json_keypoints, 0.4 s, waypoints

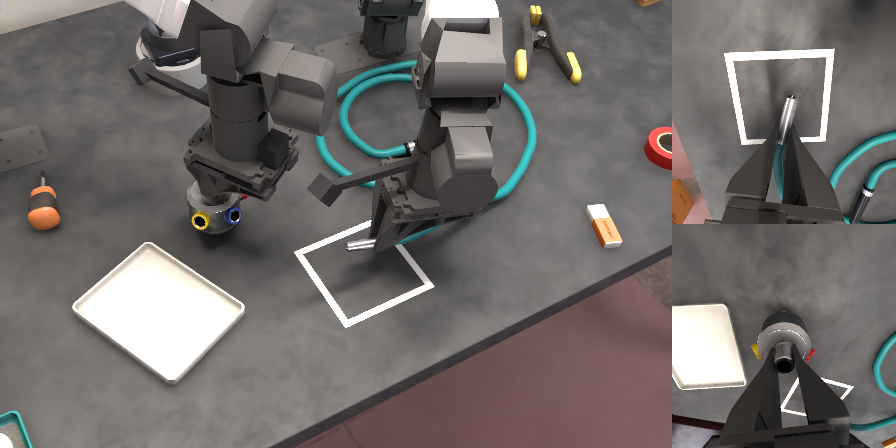R 284 -55 80, -2 3 -100, -59 81 4, 19. L 411 93 46, -2 -10 -100, -98 18 0, 12. Camera 913 -264 800, -55 33 -77, 45 89 6
{"right": {"points": [286.8, -59.1, 200.0, 295.6, -71.4, 79.3, 272.4, -39.5, 80.8]}, "left": {"points": [413.6, 104.6, 165.3, 395.4, 95.9, 45.9, 427.2, 90.0, 45.9]}}

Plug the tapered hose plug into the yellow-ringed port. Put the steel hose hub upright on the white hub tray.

{"right": {"points": [285.1, -64.9, 214.1, 288.0, -48.1, 94.4, 267.8, -27.6, 100.4]}, "left": {"points": [408.8, 136.1, 174.4, 401.1, 107.5, 57.6, 422.3, 100.6, 60.1]}}
